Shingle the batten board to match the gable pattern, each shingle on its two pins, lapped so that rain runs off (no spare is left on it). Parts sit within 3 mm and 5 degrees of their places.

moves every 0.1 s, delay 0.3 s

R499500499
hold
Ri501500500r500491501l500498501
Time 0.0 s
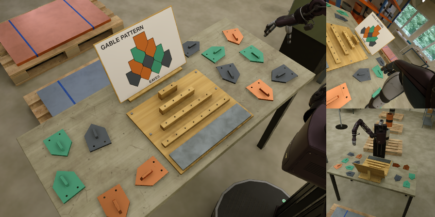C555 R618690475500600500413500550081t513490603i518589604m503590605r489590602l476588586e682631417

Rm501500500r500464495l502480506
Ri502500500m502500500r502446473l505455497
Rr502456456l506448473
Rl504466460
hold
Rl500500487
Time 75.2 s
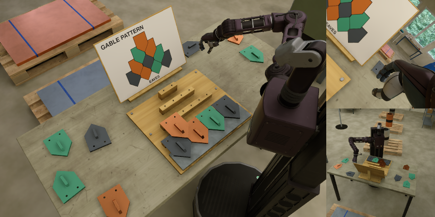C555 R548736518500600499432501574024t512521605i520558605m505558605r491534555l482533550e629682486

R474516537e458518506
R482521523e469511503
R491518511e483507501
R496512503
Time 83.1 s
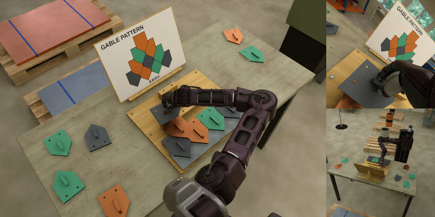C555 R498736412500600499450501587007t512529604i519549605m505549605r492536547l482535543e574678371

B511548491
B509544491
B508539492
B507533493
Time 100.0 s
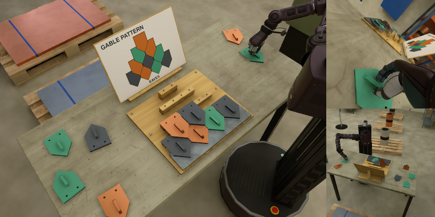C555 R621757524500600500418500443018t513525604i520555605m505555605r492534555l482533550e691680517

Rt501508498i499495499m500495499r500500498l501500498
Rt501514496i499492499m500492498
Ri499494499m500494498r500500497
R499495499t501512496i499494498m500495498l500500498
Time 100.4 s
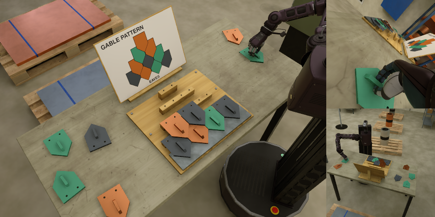C555 R621757524500600500418500443015t513526604i520554605m505554604r492534555l482533550e691680517

R500487499m500495498r500500498
R500475499m499494498r500500498l500500498
R500467499r500500498l500500498
R499468499
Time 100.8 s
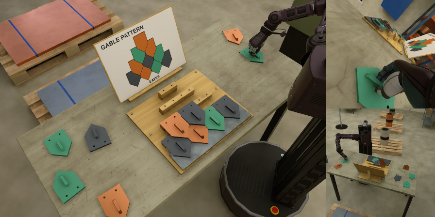C555 R621756524500600500418500443008t513531603i519551604m506551604r492533552l482533547e691680516

R499475499t501512496r500500498l500501498
R499486499
hold
Ri500493498m500494497r500501499l500501499
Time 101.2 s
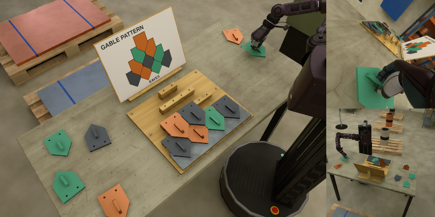C555 R621744524500600500418500443008t513531603i519551604m505551604r492533550l482534545e695677514

hold
hold
R496492495500499500500
R491484489i499494498r499501499
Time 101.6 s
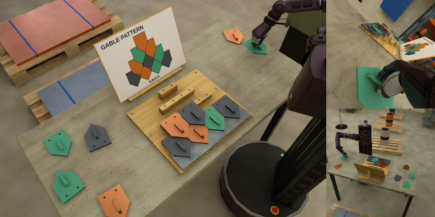C555 R621742524500600500418500443008t513531603i519551604m505551604r492534549l482535544e695677514

R482483477
R473488466500499501500
R466493457500498501500
R461496451
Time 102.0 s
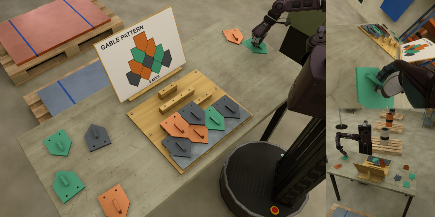C555 R617738519500600500418500442008t513530603i520550605m505551604r491535548l482535543e695677514

R459498448500498501500
R459499447500498501500
R460499448500498501500
R460499447500498501500
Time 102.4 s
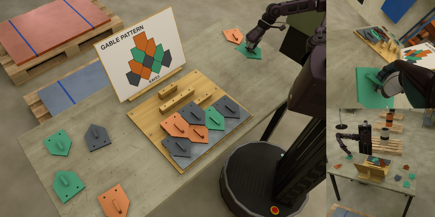C555 R604736503500600500419500441008t513530603i520551605m505551604r491535548l482535543e684679520

R459499447e437522513
R459499447500499501500
R460499448500498501500
R460499447
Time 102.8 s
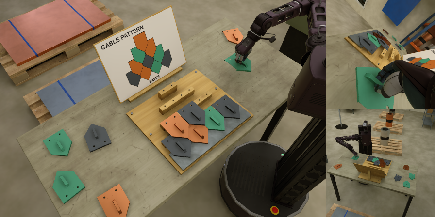C555 R586736479499600501422499438008t513530603i520551605m505551604r491535548l482535543e661689527

R460499448500498501500
R460500448
R461504449500498501500
R464508452e444511468
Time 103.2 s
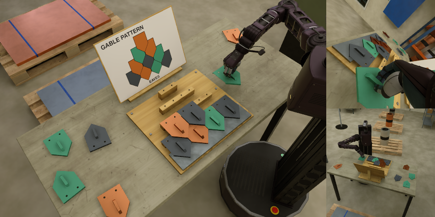C555 R569736458498600501423499436008t513530603i520551605m505551604r491535548l482535543e631696524

R472515462e460511473
R481519475501499501500
R491517488
R497512496
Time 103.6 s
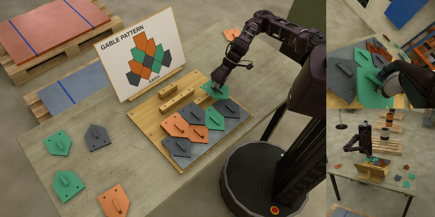C555 R556738441497600501425499434008t513530603i520551605m505551604r491535548l482535543e607701512

R500507499
hold
hold
hold
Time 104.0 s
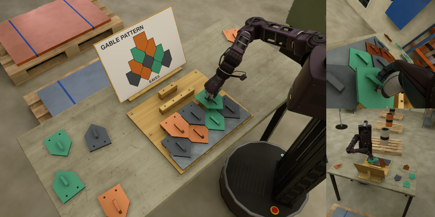C555 R552744436497600501425498434008t513530603i520551605m505551604r491535548l482535543e605705509

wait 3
R501500499
hold
hold
R501499499
hold
hold
R498501497500502499500
R496502495499504499500
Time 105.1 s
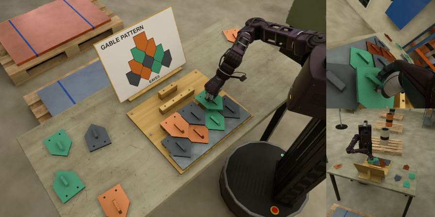C555 R552745436497600501425498434008t513530603i520551605m505551604r491535548l482535543e605705509

R497504496
R499505498500501500500
R501507499
R501507499
R500507499
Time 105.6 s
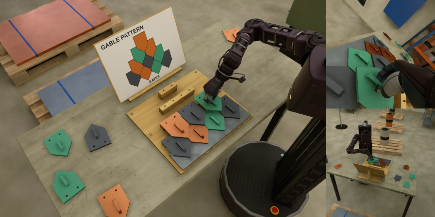C555 R551746435498600501423499436008t513530603i520551605m505551604r491535548l482535543e604706508

R500505499
R500503498
R501501499
R501501499
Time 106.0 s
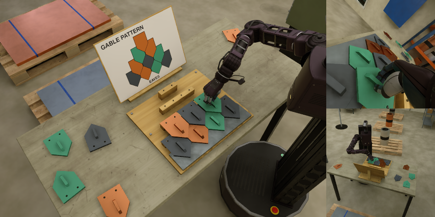C555 R551749435498600501423499436008t513530603i520550605m505551604r491535548l482535543e605708508

hold
hold
Rt501507498i499497499m500497499
Rt501500500i500499500m500499500
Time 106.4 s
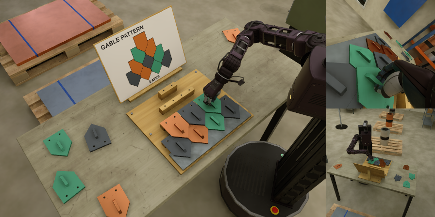C555 R551750435498600501423499436008t513530603i520551605m505551605r491535548l482535543e605708507

R500499499t500498500i500502500m500502500
R500496499
R500492499
R501486499
R500487499i500499500
Rt500498500i500500501r500498502l501498502
Rt500497501i500501501m500501501r500499505l500499502
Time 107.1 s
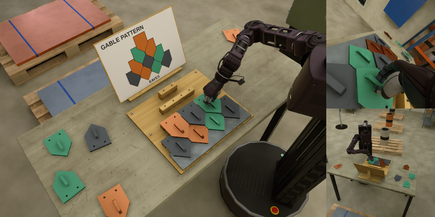C555 R551747435498600501423499436012t513528603i520553605m505553604r491535548l482535543e604707508

Rt500497501l500498505
Ri500501500r500500503
R501498499t500495500i500505500m500505500r500500502l500500503
R502490502t500495500r500500502l501500501
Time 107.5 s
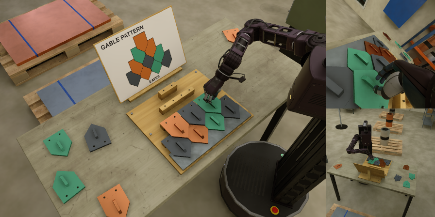C555 R551745435498600501423499436014t513527604i520553605m505553605r491534551l482534545e604706508

R504482507500501500500l501500501
R510480521500503500500r500500502
R516482536500505500500l500500501
R522488549500506499500l500500501
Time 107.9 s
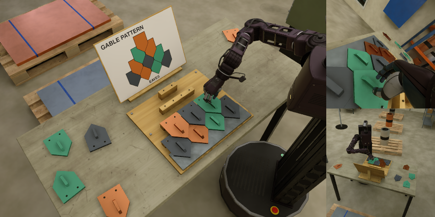C555 R552742436498600501423499437023t513522604i520557605m505558605r491534554l482533549e605704509

R525493556500506499500
R526498559500507499500e562486527
R526499559500507499500e563484521
R526500560500507499500e563482515
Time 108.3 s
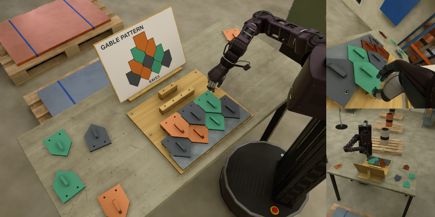C555 R560736456498600501418499443025t512521604i520558605m505558605r491534555l482533550e622699521

R526500559500507499500
R526500560500507500500
R526500560500507500500
R526499560501508499500
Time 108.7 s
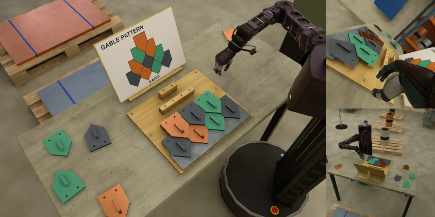C555 R571736480499600500412499452025t512521604i520558605m505558605r491534555l482533550e648692527

R525499559501508499500
R525499560500507499500
R525500560500507499500
R525500560500507499500
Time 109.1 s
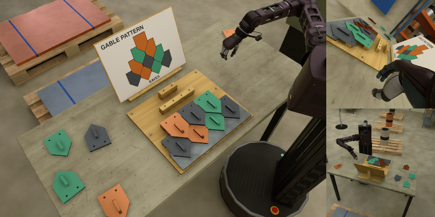C555 R580736502499600500408500460025t512521604i520558605m505558605r491534555l482533550e668686526

R524500560500507500500
R523500561501506500500
R520500561501505499500
R515502561
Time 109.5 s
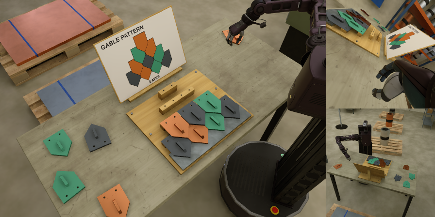C555 R591736527500600500405500469025t512521604i520558605m505558605r491534555l482533550e677683523

R510506559501502500500
R505516543
R502524525
R500522510
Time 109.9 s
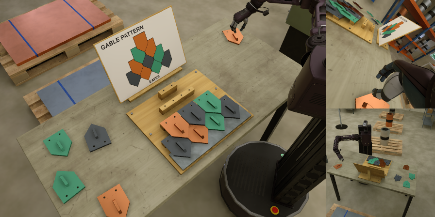C555 R599736553500600499403500475025t512521604i520558605m505558605r491534555l482533550e673684525

R499514502
R500506499
R500502499
hold
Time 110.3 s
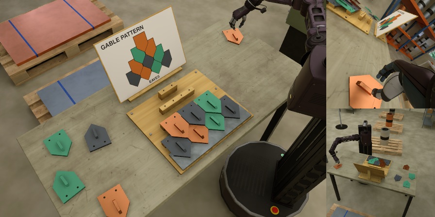C555 R600744563500600500403500476025t512521604i520558605m505558605r491534555l482533550e668687526

R499500498
hold
hold
hold
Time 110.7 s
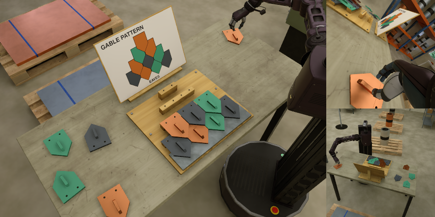C555 R600746563500600500403500476025t512521604i520558605m505558605r491534555l482533550e668688526

hold
hold
R499499499
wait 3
R499510499
R499521498499499500500i500499500
R500526498t501505499i500497499m500497499
R500524499t500503500i500497500m500496500
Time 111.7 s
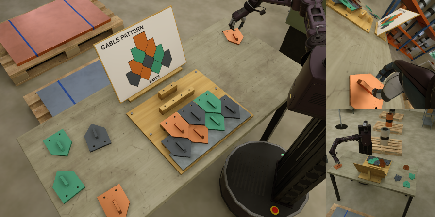C555 R599747563500600500403500476025t512521604i520558605m505558605r491534555l482533550e667688526

R500518499t500504500i500498500m500498500
R500510499t500501501m500498501
Rt500504499i500497499m500498499
R500501498t500499500i500499500m501500500
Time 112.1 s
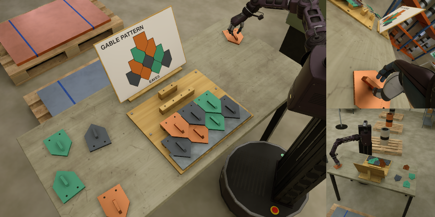C555 R599756563500600499403500475019t513524604i520555605m505556605r491534555l482533550e664691526

Rt500499500
Rt500502501i500497501m500496501
Ri500496500
Rt500503500i500495500m500495500
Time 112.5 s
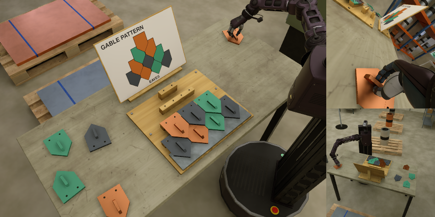C555 R599758563500600500403500475016t513525604i520554605m506555605r491534555l482533550e664692526

Rt500503500i500494500m500494500
Rt500500499i500495500m500494500
Rt500503499i500498499m500499499
Rt501510497i499497498m500498498r500500499l500500499
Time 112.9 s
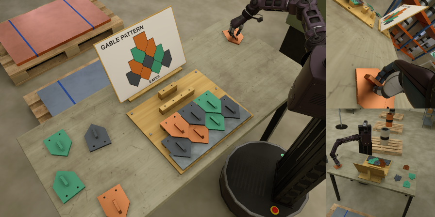C555 R599757563500600500403500475010t512527605i520549606m505549606r491534555l482533550e664692526

Rt502518494i499496497m500496497r500500497l501500498
R500498499t502518494i499493497m499494497
R499492499m499493497l501500498
R499481499i498492497r500500498l501500498
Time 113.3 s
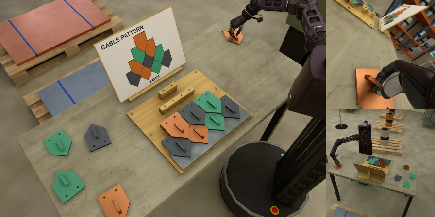C555 R599757563500600500403500475008t513528604i520548605m506549605r491534554l482533549e664692526

R500469499r500500498
R501465499t502515495r500500498l500500498
R500470499
R500480499r500500498l500500498
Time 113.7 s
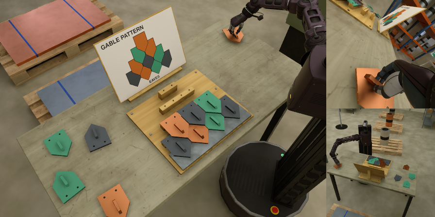C555 R599751563500600500403500475007t513529604i520549605m505549605r492534552l483533547e666689526

hold
hold
Rt501515495r500501498l500501499
hold
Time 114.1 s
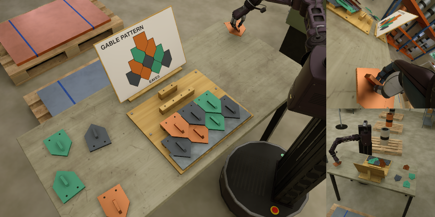C555 R599742563500600500403500475007t513529604i519549605m505549605r492533549l482533545e668687526

R499497498
R499490495
R499483489
R497482473
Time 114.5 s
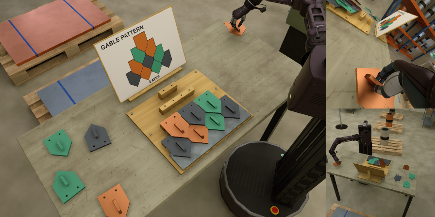C555 R599742563500600499403500475007t512529604i519549605m505549605r492534548l482534544e668687526

R494487457
R487494445500498500500
R480498439500496500500
R472499439499495500500
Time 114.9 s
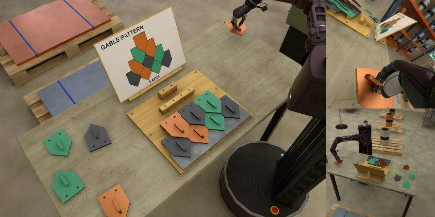C555 R598736553500600500403500475007t512529604i519549605m505549605r492534548l482534544e674684524

R467499440499494500500
R465500442500493500500
R464500443500493500500
R464500444500493500500
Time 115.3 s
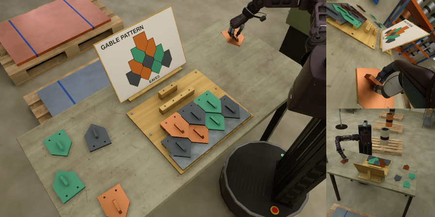C555 R588736529500600500405500469007t512529604i519549605m505549605r492534548l482534544e673684525

R464499444499493501500e461514505
R463499443499493501500
R464499444500493500500
R464500443500492500500
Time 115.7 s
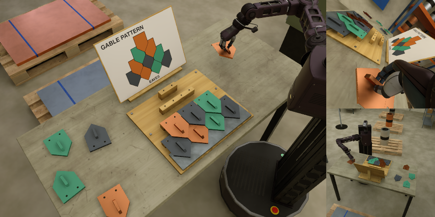C555 R573736506500600500409500459007t512529604i519549605m505549605r492534548l482534544e658691527

R464500443500492501500
R464500443500493501500
R464499443500493501500
R464499443500493501500
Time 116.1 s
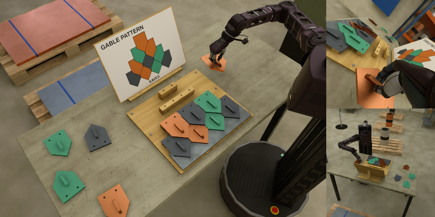C555 R558736483500600500414500450007t512529604i519549605m505549605r492534548l482534544e636697525

R464500443500493501500e446505472
R465501444500493501500e448502468
R467504446500493501500
R473509456500495500500
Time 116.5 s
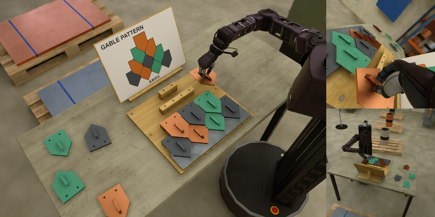C555 R541736457500600500420500441007t512529604i519549605m505549605r492534548l482534544e613701516

R480512468500496501500
R489512483
R497510494500499501500
hold
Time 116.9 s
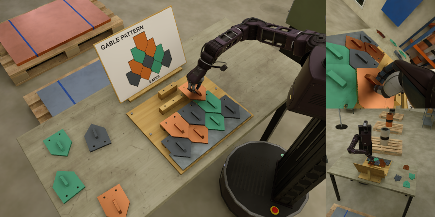C555 R531740442500600500424500435007t512529604i519549605m505549605r492534548l482534544e597703503

R501502499
hold
hold
hold
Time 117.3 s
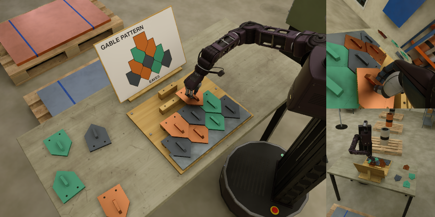C555 R530743441499600500424499434007t512529604i519549605m505549605r492534548l482534544e596704501

hold
hold
R501500499
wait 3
R501502498501501500500
R501504497502502501500
